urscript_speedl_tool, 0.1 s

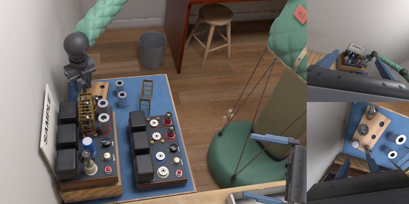R -247 880 775, -4 100 -3, 77 5 64, 49. L 231 543 271, -96 12 26, 20 -41 89, 110. Base. Camera 1061, 3 78 62, 100 -4 0

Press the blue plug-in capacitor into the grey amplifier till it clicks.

speedl(in_tool([0.052, -0.025, 0.090, -0.08, -0.01, 0.22]), a=5) # right
rq_move(143) # right
speedl(in_tool([-0.001, 0.001, 0.004, 0.00, 0.00, 0.00]), a=5) # left
rq_move(0) # left
set_base([0.000, 0.000, 0.00])
